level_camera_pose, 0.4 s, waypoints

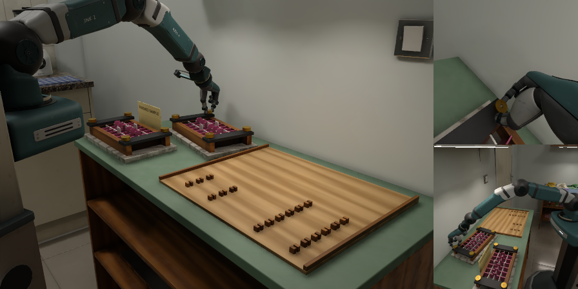R -33 356 1425, -7 99 11, 64 -4 77, 13, tips 13 28 124, 16 67 126, 7 45 63. Base. Camera 1254, 0 33 94, 100 1 0
R492589606493599511564496577013t500500500i500500500m500500500 B500500500

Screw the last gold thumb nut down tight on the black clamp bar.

R492589606493599511564496576029t504487500i499507500m500499509
